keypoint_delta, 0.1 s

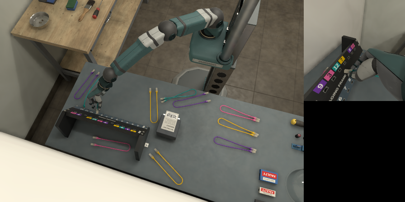R -367 1093 408, 2 80 -60, -97 17 19, 1, tips 15 36 124, 16 59 126, 7 45 64. Base. Camera 2090, -5 93 38, 100 5 0

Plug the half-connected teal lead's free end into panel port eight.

R504512518488498497497496495t501507498i501492497m500500500 B500500500
